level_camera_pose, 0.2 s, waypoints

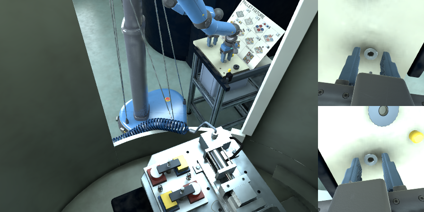R 435 1076 1271, 0 100 0, 92 0 39, 39. L 365 1075 1437, 0 100 0, -92 0 -39, 39. Base. Camera 1252, 0 78 63, 100 0 0
R609769568500600500592500539039 L591769609500600500408500461039 B500500500

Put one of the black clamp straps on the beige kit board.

R607764563500600500593500537039 L591763606500600500407500462039
